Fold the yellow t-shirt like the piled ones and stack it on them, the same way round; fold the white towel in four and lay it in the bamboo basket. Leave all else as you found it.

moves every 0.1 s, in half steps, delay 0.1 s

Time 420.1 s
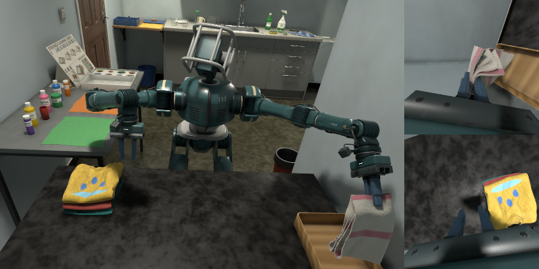C532 R443652437501597476400500498030e397628502 L629633374502567426498574567011e612620484

L501522494496500501500
L502528491496500499500
L500524490496500499500
L502524489496500501500
L501524487494500501500
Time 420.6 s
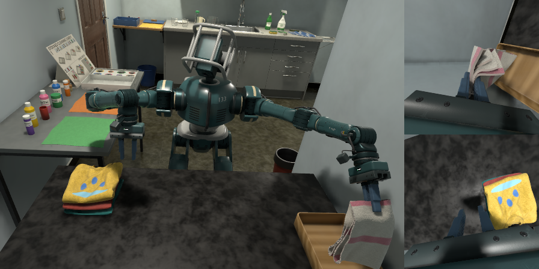C532 R443652437501597476400500498030e397628502 L629638372502564423498577564011e615625485

L501522485494500499500
L503520485494500499500
L502518481494500499500
L501520479
L499520480496500499500
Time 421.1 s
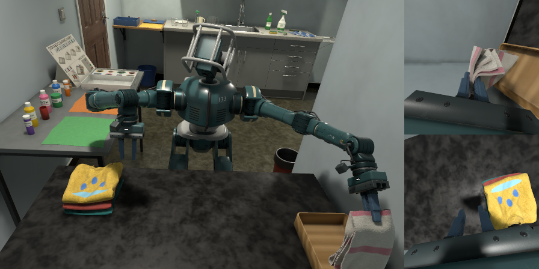C532 R443652437501597476400500498030e397628502 L629643369502561420498580561011e615628484

L502518483494500499500
L503520485
L502524489496500501500
L499524494
L502524500
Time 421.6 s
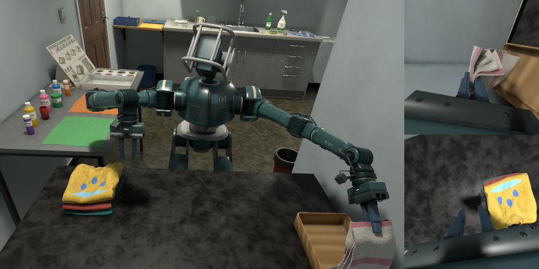C532 R443652437501597476400500498030e397628502 L629649364502558418498582558011e610630481

L501524504
L500524508
L501522514502500500500
L500522516
L498518519504502501500
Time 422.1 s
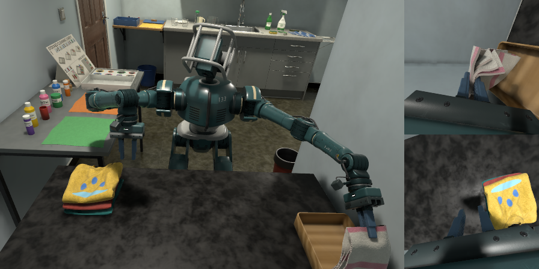C532 R443652437501597476400500498030e397628502 L630656366502558419498581558011e616635484

L499518523506502501500
L499516523506500501500
L499516523506500501500
L499516521506500501500
L499518523508500500500
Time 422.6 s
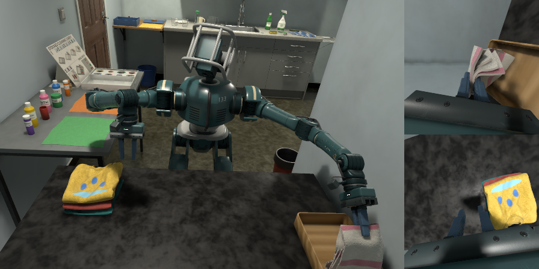C532 R443652437501597476400500498030e397628502 L629660371502562421498579562011e623637489

L499518521508500500500
L499518521508500500500
L499520521510500500500
L501520520510500500500
L500518518510500500500
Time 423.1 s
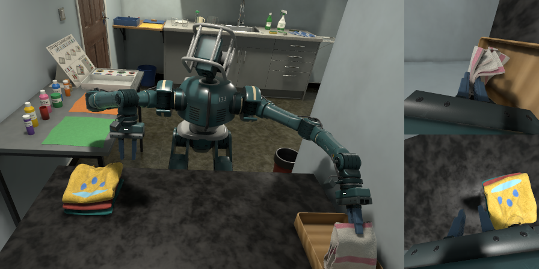C532 R443652437501597476400500498030e397628502 L629665377502567426498574567011e627638492

L500518518508500500500
L499512513506500501500
hold
hold
hold
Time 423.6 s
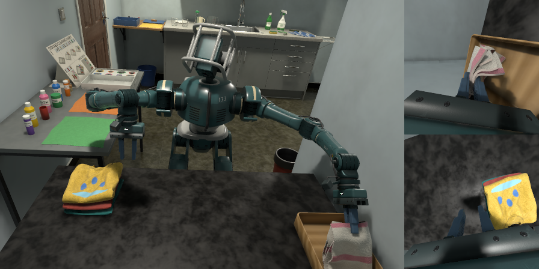C532 R443652437501597476400500498030e397628502 L629668381502571430498570571011e628639494

hold
hold
hold
L498498500
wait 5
L500508508504500501500
L500516516508500500500
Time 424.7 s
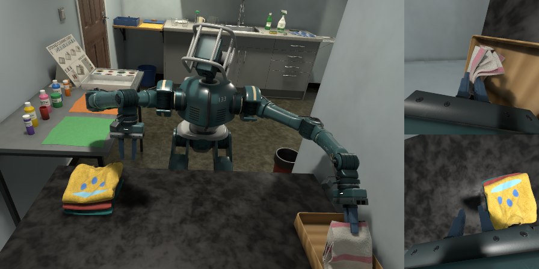C532 R443652437501597476400500498030e397628502 L629668381502571430498570571011e628639494

L501520522508500500500
L501518520508500500500
L501520520510500500500
L499520521510500500500
L499520521510500500500
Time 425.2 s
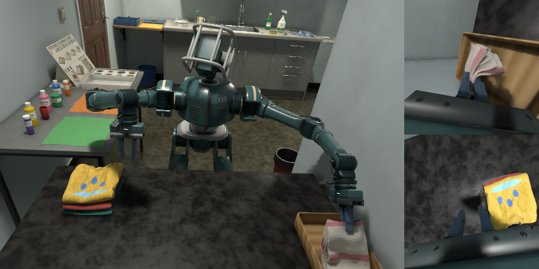C532 R443652437501597476400500498030e397628502 L629673386502576435498565576011e631639496

L501518520511500502500
L498520519511500502500
L498520519512500499500
L498520519512500499500
L500520516513500501500
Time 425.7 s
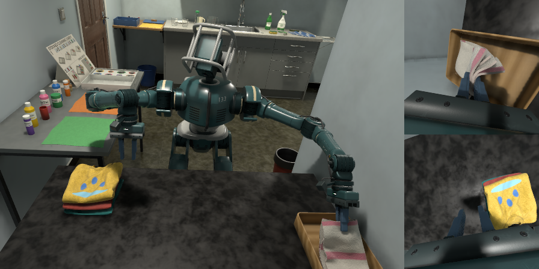C532 R443652437501597476400500498030e397628502 L629678391502582442498558582011e632640498

L500522518513500501500
L498520519513502501500
L500520518512500499500
L500520516512500499500
L500522516513500501500
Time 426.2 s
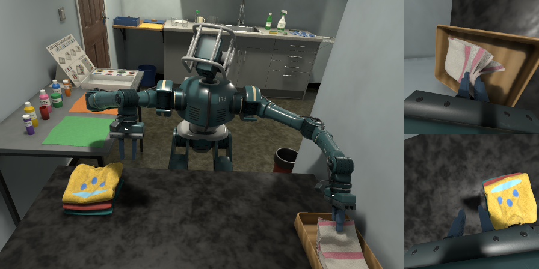C532 R443652437501597476400500498030e397628502 L629684396501588452498548587011e632641498

L500522516513500501500
L498522517513500501500
L498522517512500499500
L500522516512500499500
L500522516513500501500
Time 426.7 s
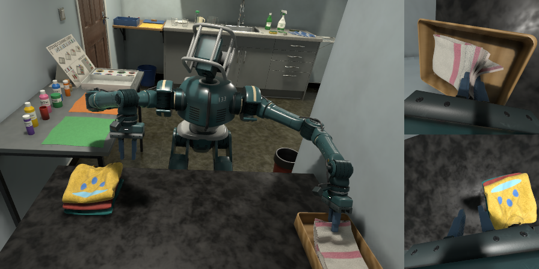C532 R443652437501597476400500498030e397628502 L628690400501592461498539592011e631642497

L500522516515500501500
L499522515515500501500
L499522515513500501500
L499522515512500499500
L500514510
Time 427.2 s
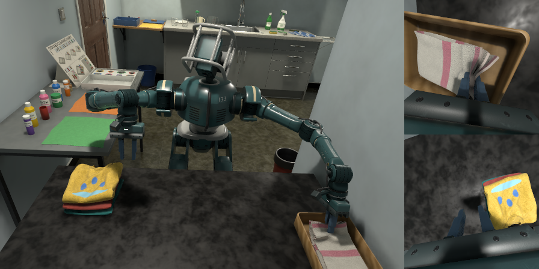C532 R443652437501597476400500498030e397628502 L628696404501596471497529596011e630643495

hold
L500500500502500502500
hold
hold
hold
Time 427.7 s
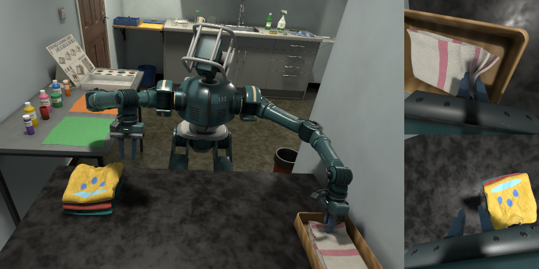C532 R443652437501597476400500498030e397628502 L628696405500596473497527596011e629643495

L500498502500500500510
L500498502500500500515
L500498500
L500498498500500500505
L500496498
L500492500
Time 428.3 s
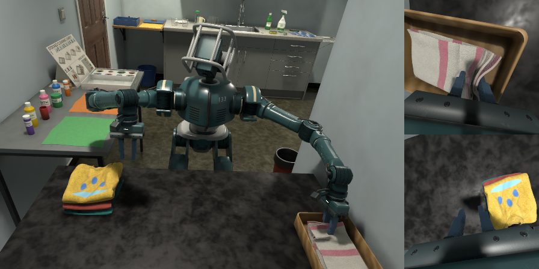C532 R443652437501597476400500498030e397628502 L628696405500596473497527596030e629643495

L500490500
L500488502
L501488504
L499486506
L499486504
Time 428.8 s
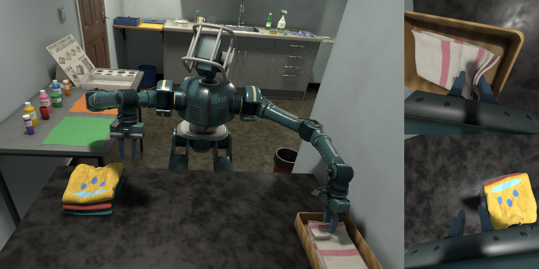C532 R443652437501597476400500498030e397628502 L628693405500596473497527596030e630642496

L499488504
L501488504
L501486504
L501484504
L499482504498500498500
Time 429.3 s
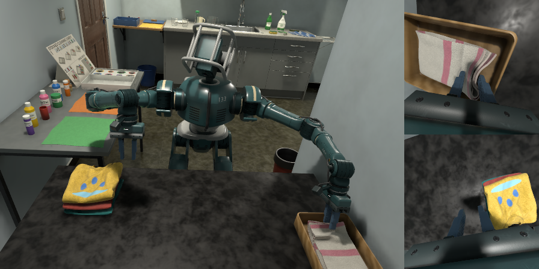C532 R443652437501597476400500498030e397628502 L628689406500596473497527596030e631640496

L500480502496500499500
Re500502500 L500480502e508486508
L498480502496500501500
L498480502496500501503
L497474495494500499500
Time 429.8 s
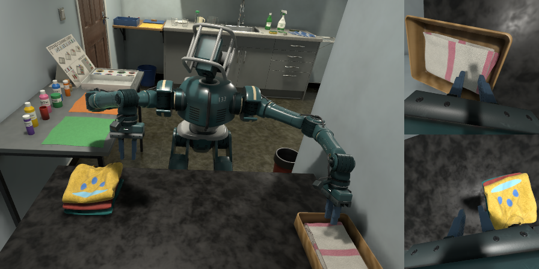C532 R443652437501597476400500498030e397628502 L628685407501595470497530595030e633638498

L494466485492500500505
L490462482492500500500
L492462481492500500500
L492462481490500500500
L492462481490500500503
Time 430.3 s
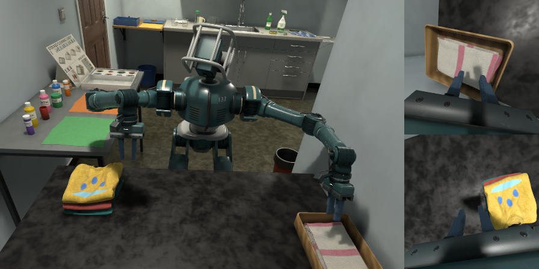C532 R443652437501597476400500498030e397628502 L627676404501593464497536593035e632635498

L492462483490500500500
L492462483489500498500
L492462481491500498500
L490464482492500500500
L495476489
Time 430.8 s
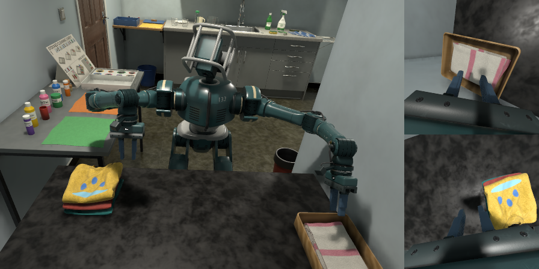C532 R443652437501597476400500498030e397628502 L624665398501589455498545589038e630632496

hold
hold
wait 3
L500502500
hold
hold
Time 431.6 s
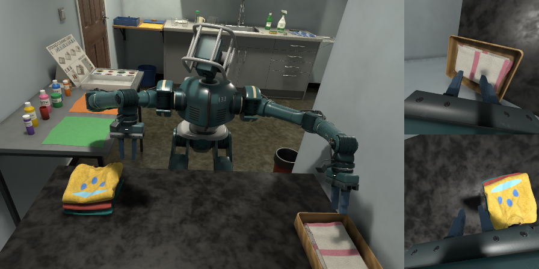C532 R443652437501597476400500498030e397628502 L624663397501589453497547588038e630632496

hold
R503496503500500500509 L484492502498500500509
R505492505500500500518 L468482503498500500517
R506490507 L458476503
R506492507500500500515 L458476503498500498515
R506492507 L458478503
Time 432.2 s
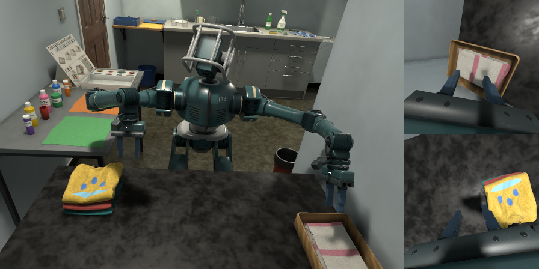C532 R444651438501597476400500498048e397627502 L619660398501588453497547588055e630631496

R508490506500500500509 L460478503498500500508
R508490506 L460478503498502500500
R508490506500500500510 L460478503498500500508
R506490507 L458476503498500500500
R506492507500500500510 L457476502498500500508
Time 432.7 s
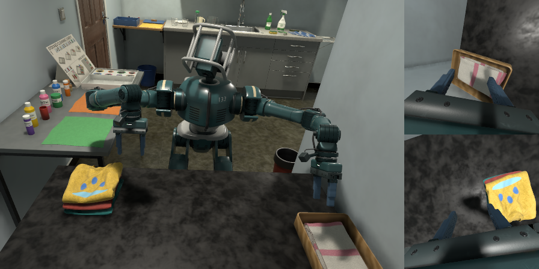C532 R446648439501597475400500498075e398626502 L607654399501587451497549587079e628628494

R506492507 L460478503498500500500
R506492507500500500509 L460480503498500500508
R506490507 L460478503
R506490507500500500509 L460478503498500498507
R506492507 L460478503
